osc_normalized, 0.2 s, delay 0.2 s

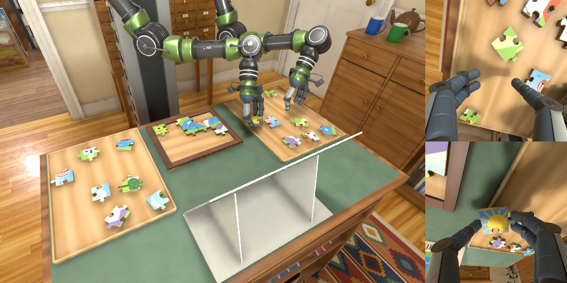R 523 192 61, 21 21 -96, -55 83 6, 49, tips 0 -33 145, 12 33 147, -12 33 147. L 519 380 64, 3 1 -100, 24 -97 -1, 53, tips 0 35 145, 12 -35 147, -12 -35 147. Base. Camera 1061 -284 585, -64 36 -68, 48 88 2

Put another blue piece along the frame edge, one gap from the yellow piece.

[-0.003, -0.072, 0.030, 0.323, 0.038, -0.528, 0.46, 0.000, 0.000, 0.000, 0.000, 0.000, 0.000, 0.000, 0.000, 0.000, 0.005, -0.066, -0.015, 0.000, -0.001, -0.038, 0.16, 0.000, 0.000, 0.000, 0.000, 0.000, 0.000, 0.000, 0.000, 0.000, 0.000, 0.000, 0.000]
